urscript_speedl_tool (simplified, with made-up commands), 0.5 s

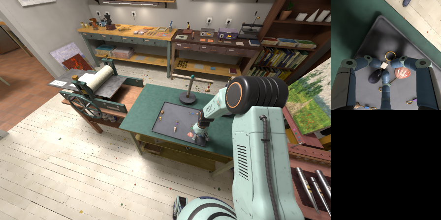R 236 760 379, 0 100 0, -98 0 18, 25, tips 0 -21 133, 17 10 132, -18 10 132. Base. Camera 767, 0 77 64, 100 0 0

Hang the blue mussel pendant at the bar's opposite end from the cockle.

speedl(in_tool([0.000, 0.000, 0.000, 0.00, 0.00, 0.00]), a=5)
rq_move(255)
set_thumb([0.000, 0.017, -0.004])
set_index([-0.016, -0.009, -0.006])
set_middle([0.015, -0.007, -0.005])
set_base([0.000, 0.000, 0.000])
